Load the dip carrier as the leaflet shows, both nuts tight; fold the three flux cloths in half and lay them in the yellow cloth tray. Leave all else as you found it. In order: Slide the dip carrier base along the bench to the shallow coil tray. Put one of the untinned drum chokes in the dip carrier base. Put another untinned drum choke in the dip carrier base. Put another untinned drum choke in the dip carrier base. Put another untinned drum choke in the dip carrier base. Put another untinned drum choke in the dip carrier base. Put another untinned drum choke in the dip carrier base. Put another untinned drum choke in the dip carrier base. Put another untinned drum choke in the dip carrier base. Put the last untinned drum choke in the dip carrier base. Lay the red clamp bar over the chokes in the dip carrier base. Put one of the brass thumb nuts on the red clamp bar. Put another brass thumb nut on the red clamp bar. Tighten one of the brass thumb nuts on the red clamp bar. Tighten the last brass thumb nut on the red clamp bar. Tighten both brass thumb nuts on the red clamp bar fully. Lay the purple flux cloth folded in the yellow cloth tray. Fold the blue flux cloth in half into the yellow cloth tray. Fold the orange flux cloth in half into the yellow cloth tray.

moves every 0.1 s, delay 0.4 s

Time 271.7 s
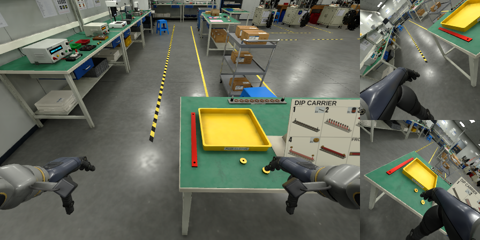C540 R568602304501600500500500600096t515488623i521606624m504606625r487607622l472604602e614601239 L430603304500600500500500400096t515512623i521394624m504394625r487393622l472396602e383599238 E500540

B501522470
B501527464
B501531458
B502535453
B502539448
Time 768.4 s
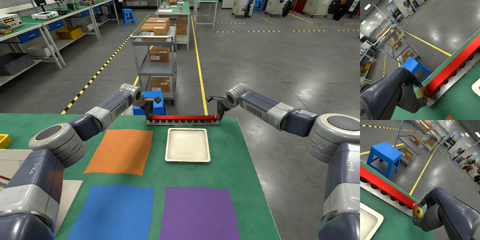C543 R550631402500600500503500600013t516528625i515567626m507545562r490543556l478542551e586565307 L458635409500600500483500401012t516472624i516434625m506455563r490458556l478459551e423576311 E500543

Lt500504500i500496500
Li500497500
Lm500501504r500500502l501500502
Li500499500m500501506
Lt500501500m500500506r500501506l501501505
Lm500500506r500500504
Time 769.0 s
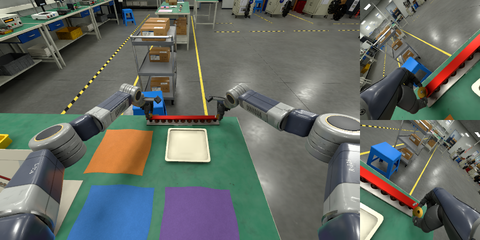C543 R550631402500600500503500600013t515528624i515566625m507545562r490543556l478542551e586565307 L458635409500600500483500401017t515475624i516431626m506455563r490459557l478460552e423576311 E500543

Li499499500m500500506r500500502l500500503
Lr500500502l500500502
Lr500500502
Ll500500502
L500499498500495500500r500500502
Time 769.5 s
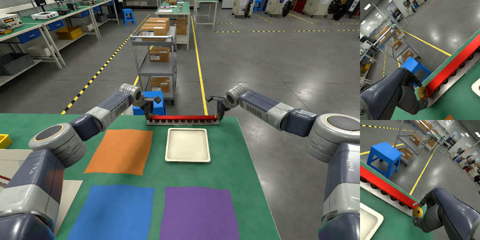C543 R550631402500600500503500600013t515528624i515566625m507545562r490543556l478542551e586565307 L458635409500600500483499401020t515478624i516429626m506456570r490459562l479461556e423576311 E500543

L500499498500485500500l501500501
L500499498500479500500
L500499499500478500500r500501501
L500499499500477500500
L501499499500477500500
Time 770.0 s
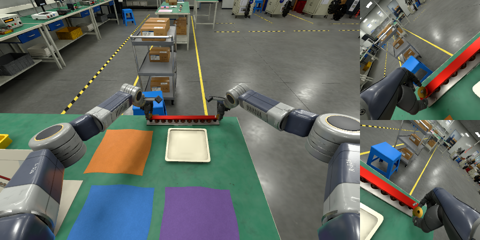C543 R550631402500600500503500600013t515528624i515566625m507545562r490543556l478542551e586565307 L458635409500600499489499401021t515478624i515428626m506456574r490459565l478460559e423576311 E500543

L500498499501482500500
hold
L499499498500498501500
hold
hold
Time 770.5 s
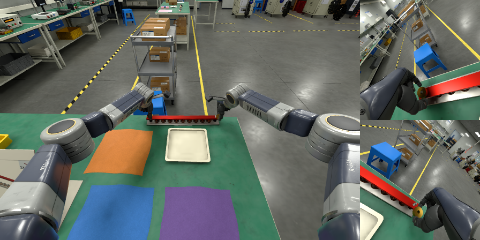C543 R550631402500600500503500600013t515528624i515566625m507545562r490543556l478542551e586565307 L458635409500600499531499405021t515478624i515428626m506456574r490460566l479461560e429574313 E500543

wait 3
Lt500496500i500506500
hold
Lt500496500i500506500
Lt500501500i501506500
Lt500497500i501505499r500500499
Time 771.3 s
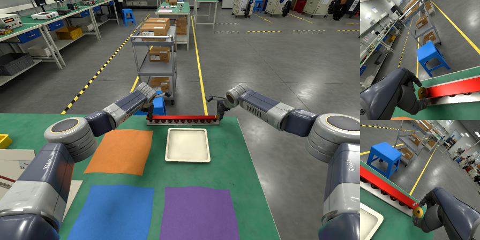C543 R550631402500600500503500600013t515528624i515566625m507545562r490543556l478542551e586565307 L458635409499600500535500406021t515478624i515428626m506456574r490460566l479461559e431573313 E500543

Lt500492498i501509497m500500498r500500498l500500498
Lt501487497i502513496m500500497r500500497
Lm500500497r500500497l500500497
Lt501487497i502514496m500500497r500500497
Lm500500497r500500497l501499498
Lm500500497r500500497l501499498
hold
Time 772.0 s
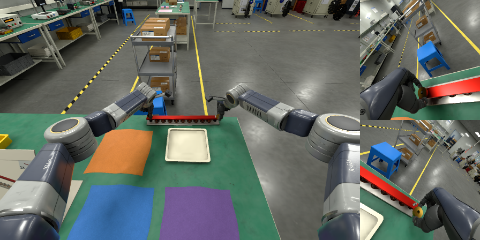C543 R550631402500600500503500600013t515528624i515566625m507545562r490543556l478542551e586565307 L458635409499600500535500406014t515474624i515434625m506456572r490460564l479460558e431573313 E500543

Lm500500497r500500497l500500498
hold
Lm500500497r500499497l500500498
hold
Lm500499497l500499498
hold
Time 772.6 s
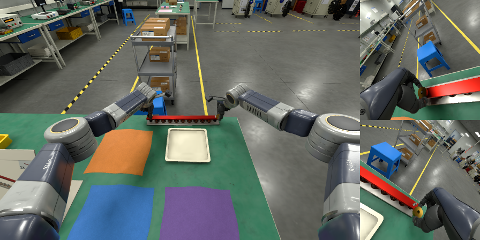C543 R550631402500600500503500600013t515528624i515566625m507545562r490543556l478542551e586565307 L458635409499600500535500406014t516474624i515434625m507456567r490460560l479460554e431573313 E500543

Lr499499499
hold
L500499498500504499500
L500499498500510499500r500498499
L500499498500514500500
L500499498500515500500
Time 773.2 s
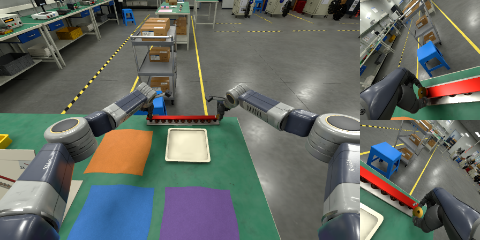C543 R550631402500600500503500600013t515528624i515566625m507545562r490543556l478542551e586565307 L458635409499600500535500406014t516474624i515434625m507455563r490459557l478459551e431573313 E500543

L500499498500515500500
L500499498500516500500
L500499498500516500500t498488497
L500499498500515500500
L500499498500515500500
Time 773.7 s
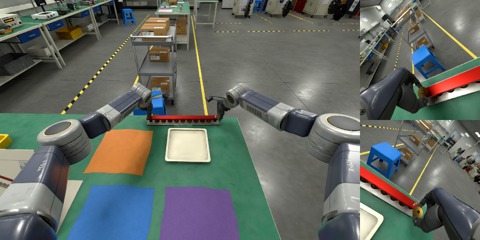C543 R550631402500600500503500600013t515528624i515566625m507545562r490543556l478542551e586565307 L458635409500600499517499401014t517474624i515434625m507455563r490457556l478459551e427575312 E500543

L499499499500515499500
L499499499501515500500
L499499498501515500500t496489497
L499499498500512500500
hold
